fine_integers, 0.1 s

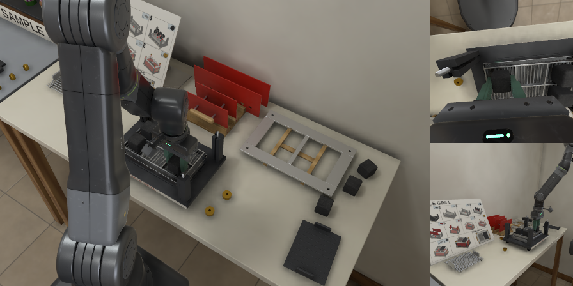R 403 85 84, 0 0 -100, 0 100 0, 37. Base. Camera -95 -343 984, 53 33 -78, 55 -84 2
40316,8486,8438,-72,31369,39,3712,0,0,0

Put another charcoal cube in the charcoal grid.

40298,8582,8354,-73,31369,40,5613,0,13,0
